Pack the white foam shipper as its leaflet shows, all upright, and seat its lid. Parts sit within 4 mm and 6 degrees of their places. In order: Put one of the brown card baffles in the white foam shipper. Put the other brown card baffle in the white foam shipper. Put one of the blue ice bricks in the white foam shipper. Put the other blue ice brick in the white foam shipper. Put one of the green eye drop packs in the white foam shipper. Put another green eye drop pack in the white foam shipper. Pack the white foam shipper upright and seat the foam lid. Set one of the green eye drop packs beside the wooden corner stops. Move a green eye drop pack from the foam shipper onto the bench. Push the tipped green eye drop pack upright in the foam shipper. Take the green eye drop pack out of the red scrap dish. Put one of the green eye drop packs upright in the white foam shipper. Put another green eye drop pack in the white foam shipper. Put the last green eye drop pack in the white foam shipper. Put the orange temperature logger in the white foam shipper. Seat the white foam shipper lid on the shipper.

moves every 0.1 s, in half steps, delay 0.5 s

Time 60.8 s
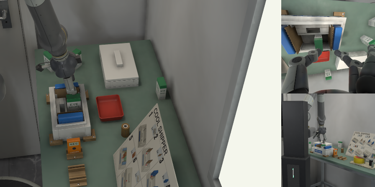C543 R446813593516597521484482597040t500467676i530622659m500530678r470624658e410654553

R497500543497512502500e479506548
R496500548496516505500e475510553
R496500555496518505500e472512556
R495500561496520505500e474514555
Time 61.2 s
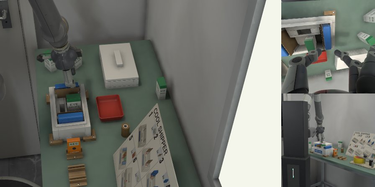C543 R446812601515597517494483598040t500467676i530625657m500530678r470623659e404654566

R493500574494524506500e476518559
R494500590496530508500
R493500598495534511500
R490500602495534511500
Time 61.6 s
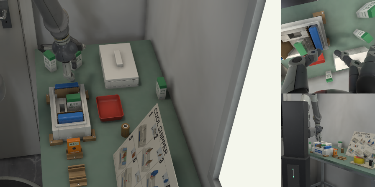C543 R445812611514598513505486599040t500467676i530625657m500530678r470623659e399655577

R492500601497534509500
R494504600499532510500
R494514590499526510500
R494524575500518507500
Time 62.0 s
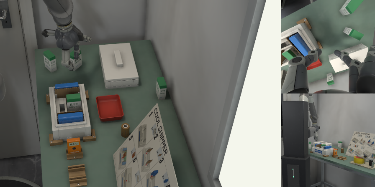C543 R444812629510599507526490596040t500467676i530625657m500530678r470623659e394659591

R496528548501510502500
R497526521
R501514504503500501500
R502504499
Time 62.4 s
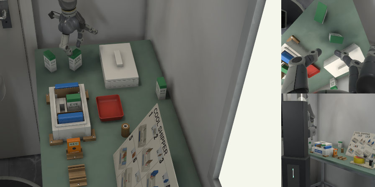C543 R442813651504600502550496586040t500467676i530625657m500531678r470623659e389668606

hold
hold
R500500500t500498500m500502500
Rt500489500m500511500
